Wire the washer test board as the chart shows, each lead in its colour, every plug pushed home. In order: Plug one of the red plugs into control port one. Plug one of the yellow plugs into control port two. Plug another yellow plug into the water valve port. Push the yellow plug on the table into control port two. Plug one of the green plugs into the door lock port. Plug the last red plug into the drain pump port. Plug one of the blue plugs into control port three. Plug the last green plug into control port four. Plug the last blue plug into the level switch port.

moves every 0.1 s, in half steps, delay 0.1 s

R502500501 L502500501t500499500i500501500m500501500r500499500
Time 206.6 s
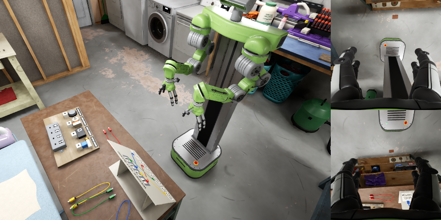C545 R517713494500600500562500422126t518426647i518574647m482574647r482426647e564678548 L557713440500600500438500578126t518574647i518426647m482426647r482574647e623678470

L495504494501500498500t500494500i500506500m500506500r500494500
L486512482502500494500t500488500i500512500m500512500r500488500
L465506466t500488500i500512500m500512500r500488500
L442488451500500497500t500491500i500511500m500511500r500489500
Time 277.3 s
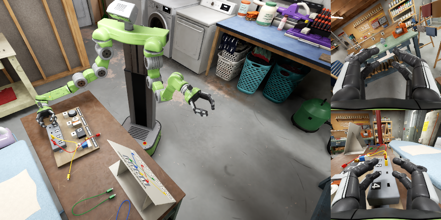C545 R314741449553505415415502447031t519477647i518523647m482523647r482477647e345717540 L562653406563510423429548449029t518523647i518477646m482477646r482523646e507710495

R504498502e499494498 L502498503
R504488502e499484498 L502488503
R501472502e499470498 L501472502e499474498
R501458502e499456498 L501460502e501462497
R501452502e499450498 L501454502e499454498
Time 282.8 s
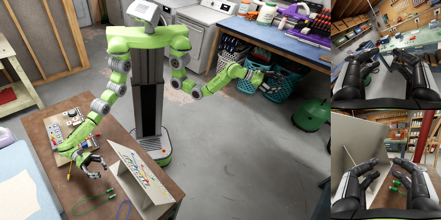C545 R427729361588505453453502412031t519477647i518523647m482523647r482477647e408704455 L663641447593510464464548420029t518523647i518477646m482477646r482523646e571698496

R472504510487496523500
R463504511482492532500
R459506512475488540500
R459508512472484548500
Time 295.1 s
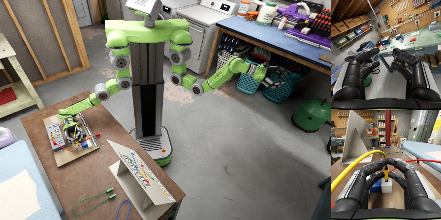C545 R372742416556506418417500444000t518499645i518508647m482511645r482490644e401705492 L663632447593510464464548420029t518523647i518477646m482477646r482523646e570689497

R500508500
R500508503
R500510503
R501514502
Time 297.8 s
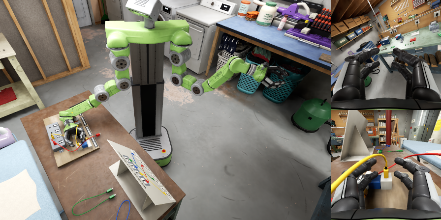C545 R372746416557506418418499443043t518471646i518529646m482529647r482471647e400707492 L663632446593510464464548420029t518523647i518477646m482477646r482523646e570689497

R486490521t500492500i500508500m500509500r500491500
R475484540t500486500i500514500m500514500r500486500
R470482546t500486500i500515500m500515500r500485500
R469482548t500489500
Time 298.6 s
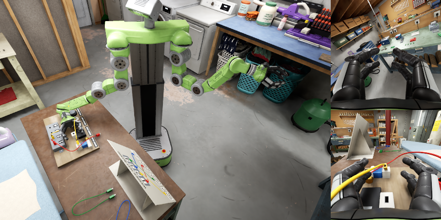C545 R362741431556506418418499443078t518452646i518546646m482545647r482454647e392702497 L663632446593510464464548420029t518523647i518477646m482477646r482523646e570689497

R469496548t500501500
R474496544
R484496528t500502500
Rt500502500
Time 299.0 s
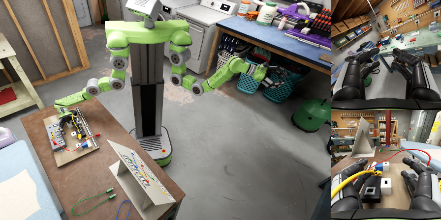C545 R355741440557506418418499443078t518452646i518546646m482545647r482454646e386699500 L663632446593510464464548420029t518523647i518477646m482477646r482523646e570689497

hold
Rm500501500
Rt500501500
hold
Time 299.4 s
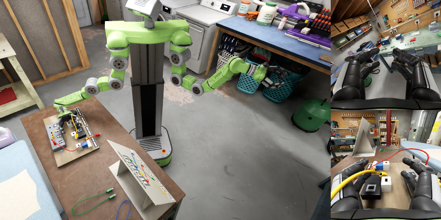C545 R355741441557506418418499442076t518453646i518546646m482546647r482454646e385699500 L663632446593510464464548420029t518523647i518477646m482477646r482523646e570689497

Rt500501501
R500500503t500503500i500497500m500498500r500502500
R500498503509502505500t500508500i500492500m500492500r500508500e520510502
R498494504517502512500t500511500i500488500m500488500r500512500
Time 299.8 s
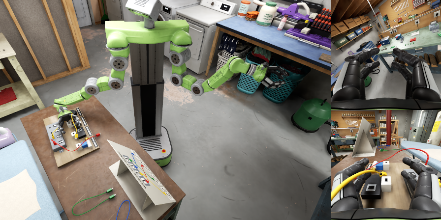C545 R355741441557507418418499442073t518456647i518545646m482545647r482455646e386699500 L663632446593510464464548420029t518523647i518477646m482477646r482523646e570689497

R498490504522502515500t500512500i500488500m500488500r500512500e538508503
R498488504522502515500t500512500i500488500m500488500r500512500e534506501
R498488504522502515500t500505499i500493499m500493499r500507499e528498500
R497488505522502515500t500517495i500475493m500474493r500526493e524490499 Le500498500
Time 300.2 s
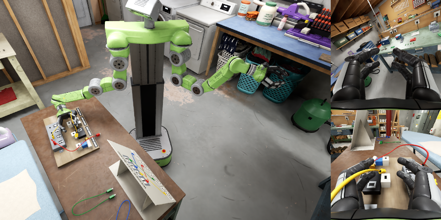C545 R354740441555526421418499442045t518470647i518531646m482532647r482469647e393700500 L663632446593510464464548420029t518523647i518477646m482477646r482523646e570688497

R495486507524502517500t500529488i500460482m500459482r500540482
R496484508524502517500t500532486i500458478m500457478r500543478
R498482507522502515500t500490505i500514506m500514506r500486506
R499486506516502510500t500479509
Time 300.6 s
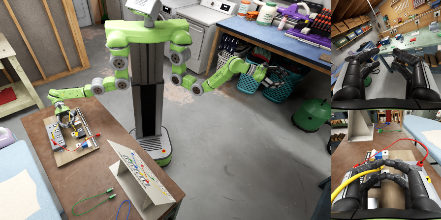C545 R353738442551545427418499442000t518492639i518502636m482505638r482495638e397697499 L663632446593510464464548420029t518523647i518477646m482477646r482523646e570689497

Rt500476508r500480508
Rt500484503
R500498503500500500500m500504500
Rt500497500
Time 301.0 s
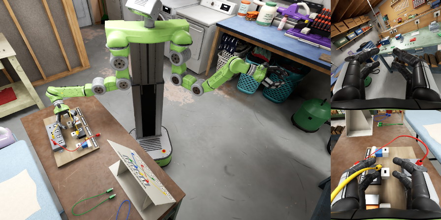C545 R353737442550551430419500442043t518466648i518525647m482525647r482475647e396696499 L663632446593510464464548420029t518523647i518477646m482477646r482523646e570689497

Rt500501499
Rt500503499
Rt500504498
R502496503t500505499
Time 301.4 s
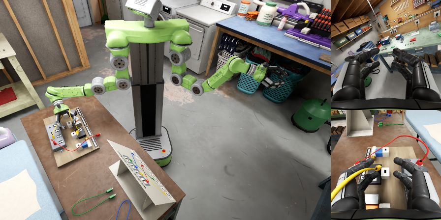C545 R353737442551550430419500441043t518467648i518526647m482526646r482474647e396696499 L663632446593510464464548420029t518523647i518477646m482477646r482523646e570689497

R501492504504504505500t500505499
R498486504510504510500t500505499
R498480504516504513500t500504499
R498476507521502517500t500503500
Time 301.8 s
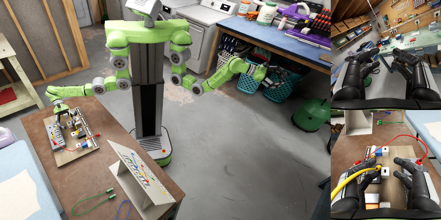C545 R352736442548556432419500442037t518473646i518526647m482526646r482474647e398696498 L663632446593510464464548420029t518523647i518477646m482477646r482523646e570689497

R497472510522502518500t500502500
R496468511522502518500
R496468511524502517500t500501500
R498470507524502517500
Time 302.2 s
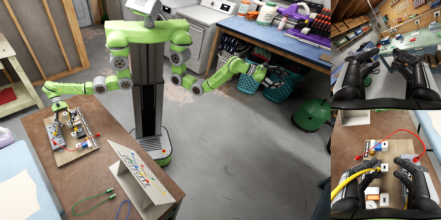C545 R351730444539574445418500442035t518475646i518526647m482526646r482474647e401692497 L663632447593510464464548420029t518523647i518477646m482477646r482523646e570689497

R495468504522502515500
R495468504522500515500t500500501
R494466505522500515500t500499501
R492462506522500515500
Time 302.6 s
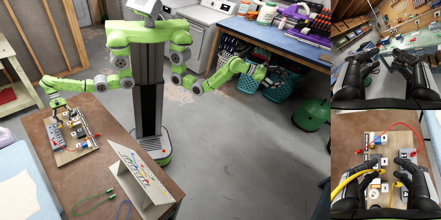C545 R350725445530585456418499443034t518475647i518526647m482526646r482474647e403687495 L663632446593510464464548420029t518523647i518477646m482477646r482523646e570689497

R493458508524500514500t500499500
R496462508521500514500
R499476506512500508500
hold
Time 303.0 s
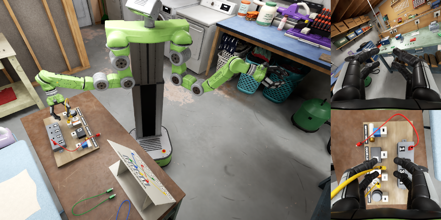C545 R348717446520593470418500443036t518474647i518526647m482526646r482474647e404681492 L663632447593510464464548420029t518523647i518477646m482477646r482523646e570689497

hold
R498500501
hold
hold
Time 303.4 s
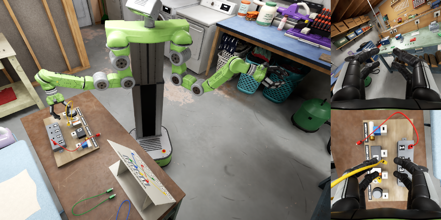C545 R348717446520593471418500443036t518474647i518526647m482526646r482474647e404681492 L663632446593510464464548420029t518523647i518477646m482477646r482523646e570689497

hold
hold
hold
hold
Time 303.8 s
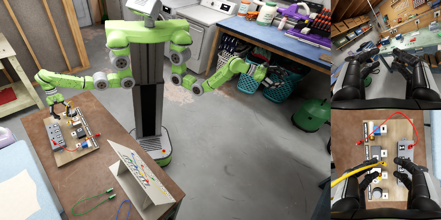C545 R348717446520593471418500443036t518474647i518526647m482526646r482474647e404681492 L663632447593510464464548420029t518523647i518477646m482477646r482523646e570689497

hold
hold
hold
hold
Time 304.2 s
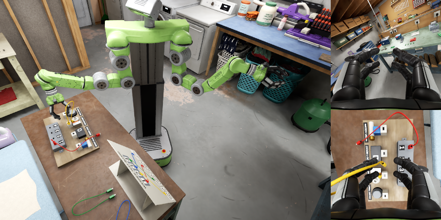C545 R348717446520593471418500443036t518474647i518526647m482526646r482474647e404681492 L663632446593510464464548420029t518523647i518477646m482477646r482523646e570689497

hold
hold
hold
hold
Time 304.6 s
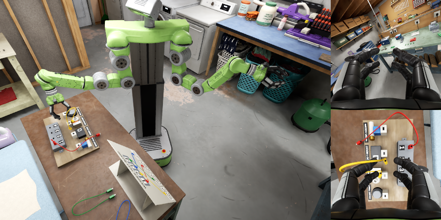C545 R348717446520593471418500443036t518474647i518526647m482526646r482474647e404681492 L663632446593510464464548420029t518523647i518477646m482477646r482523646e570689497

hold
hold
hold
hold
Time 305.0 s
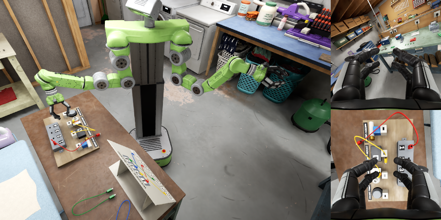C545 R348717446520593471418500443036t518474647i518526647m482526646r482474647e404681492 L663632447593510464464548420029t518523647i518477646m482477646r482523646e570689497

hold
hold
hold
hold
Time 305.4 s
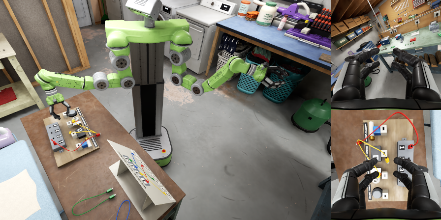C545 R348717446520593471418500443036t518474647i518526647m482526646r482474647e404681492 L663632447593510464464548420029t518523647i518477646m482477646r482523646e570689497

R504504499501488504500t500501500i500499500m500499500r500501500
R509512495503474508500t500507498i500491498m500491498r500509498
R512516493504462512500t500503500i500498500m500498500r500502500
R513516494507454515500t500506498i500492498m500493498r500508498
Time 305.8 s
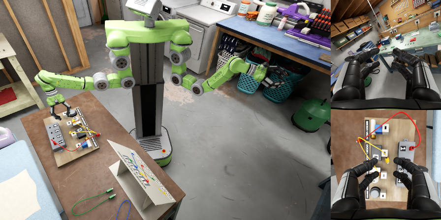C545 R350719445520595476429497429026t518479646i518521646m482521646r482479646e404683491 L663632447593510464464548420029t518523647i518477646m482477646r482523646e570689497

R515518496507446515500t500498501i500502501m500502501r500498501
R513518497507438515500
R512518498508436514500
R512516498508436514500t500499500
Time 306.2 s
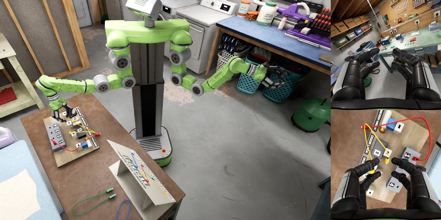C545 R353724445516598490467496406029t518477647i518522647m482523646r482478647e406684488 L663632446593510464464548420029t518523647i518477646m482477646r482523646e570689497

R510514500509436511500
R510514500510436510500
R507514499510436510500
R506512501511436507500
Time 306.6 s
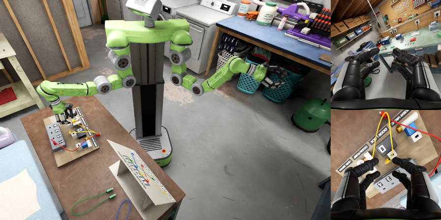C545 R354727444511599502510501400030t518477646i518523647m482523646r482478647e409685485 L663632447593510464464548420029t518523647i518477646m482477646r482523646e570689497

R504510502512436506500
R503510500514434504500
R502512499514436502500
R502510499516436500500
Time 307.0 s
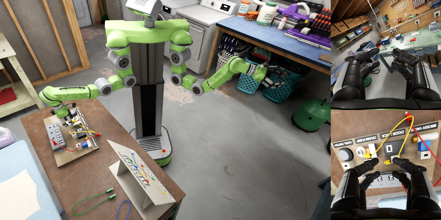C545 R355729445503599515555511417030t518477646i518523647m482523646r482478647e410687483 L663632447593510464464548420029t518523647i518477646m482477646r482523646e570689497

R502510499516436500500
R499508498517436499500
R499508498519438498500
R499508496520438497500
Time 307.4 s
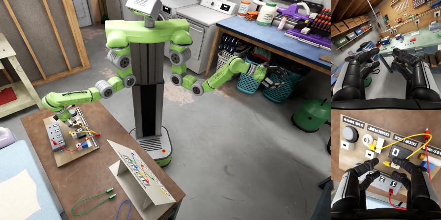C545 R355731444494596527587519455030t518477646i518523647m482523646r482478647e412690480 L663632446593510464464548420029t518523647i518477646m482477646r482523646e570689497

R498508494520438497500
R499510493522438495500e510518487
R501510492523438494500e513510490
R500508490525438493500e513506490
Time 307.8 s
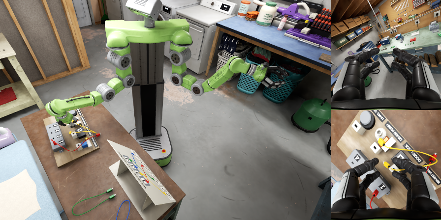C545 R354734442480590538598518509030t518477646i518523647m482523646r482478647e414693477 L663632446593510464464548420029t518523647i518477646m482477646r482523646e570689497

R500510490527440492500e513506490
R500510490529440492500e513508490
R500512487529440492500e513510490
R502514486531442491500
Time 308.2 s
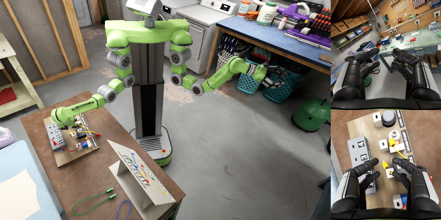C545 R354735440468584544587507548030t518477646i518523647m482523646r482478647e417695475 L663632447593510464464548420029t518523647i518477646m482477646r482523646e570689497

R502516486534444491500
R500518487534446491500
R497520492531450491500
R495520497527458492500
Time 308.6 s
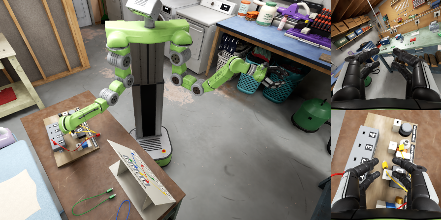C545 R353739437455575549560485579030t518477646i518523647m482523646r482478647e419701474 L663632446593510464464548420029t518523647i518477646m482477646r482523646e571689497

R492520503519472495500
R489520509509486498500
R493514508503494500500
hold
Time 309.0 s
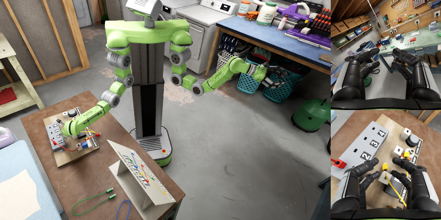C545 R351743437449571549545473585030t518477646i518523647m482523646r482478647e420704475 L663632447593510464464548420029t518523647i518477646m482477646r482523646e571689497

hold
hold
R497506505t500501499i500497499m500498499r500503499
R493516511t500506498i500491497m500491497r500509497
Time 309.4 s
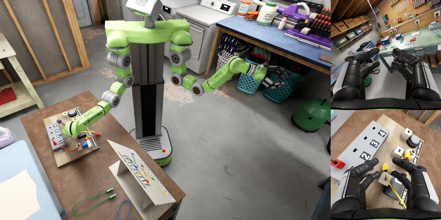C545 R351745438448570549544473586028t518478646i518522646m482522646r482479646e420705475 L663632446593510464464548420029t518523647i518477646m482477646r482523646e570689497

R488524514499502498500t500501499i500497499m500497499r500503499
R485528517t500506499i500491498m500491498r500509498
R485528517500502500500t500498502i500504502m500504502r500495502
R487526516
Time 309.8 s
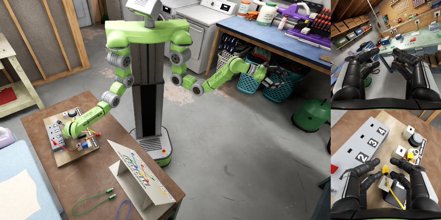C545 R348751441449571550545473585020t518481646i518517646m482517645r482483646e419707476 L663632447593510464464548420029t518523647i518477646m482477646r482523646e570689497

R490522513
R493514508
R497508505r500499500
Ri500501500
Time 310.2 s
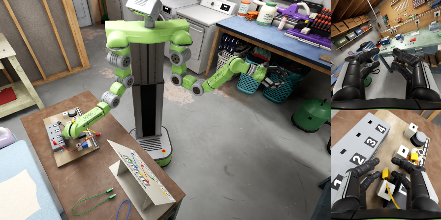C545 R347754442449571549546473585026t518479647i518521647m482521647r482478647e419708477 L663632447593510464464548420029t518523647i518477646m482477646r482523646e571689497

hold
Rt500504500i500497500m500497500r500503500
Rt500506500i500495500m500495500r500505500
Ri500495500r500505500
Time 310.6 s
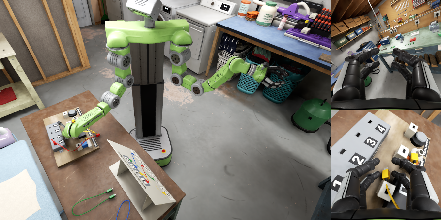C545 R347754443449571549545473585022t518482647i518519647m482519647r482480647e419708477 L663632447593510464464548420029t518523647i518477646m482477646r482523646e571689497

Rt500506500i500494500m500495500r500505500
Rt500506500i500494500m500495500r500505500
Rt500506500i500494500m500495500r500505500
Rt500506500i500494500m500500499r500500499
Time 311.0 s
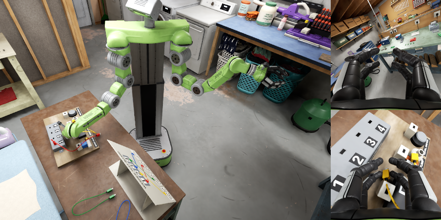C545 R347754443449571549545473585008t518489647i518513647m482516647r482484647e419708477 L663632447593510464464548420029t518523647i518477646m482477646r482523646e571689497

Rt500506499i500494499m500500499r500500499
Rt500505499i500494499
Rt500501500i500499500m500498500r500502500
Rt500507496i500489494m500487495r500513495
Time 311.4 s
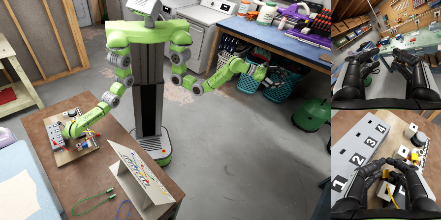C545 R347754443449571549545473585000t518494647i518508647m482517647r482483647e419708477 L663632447593510464464548420029t518523647i518477646m482477646r482523646e571689497

Rt500518490i500475485m500472487r500528487
Rt500527482i500462472m500460474r500540474
R500492500t500521487i500469480m500466481r500533481
R500484500t500514492i500479488m500475488r500524489
